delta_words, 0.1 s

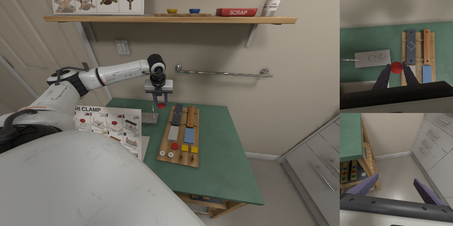R 483 587 -81, 38 71 60, 85 0 -53, 128. L -50 400 526, 1 95 30, 100 0 -3, 42. Base. Head 42 42. Camera 1377, 0 67 74, 100 0 0

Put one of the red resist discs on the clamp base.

R right 0 L left 36 up 14 away 35 tipaway 1 cw 6 close 10 B500500500 E500500
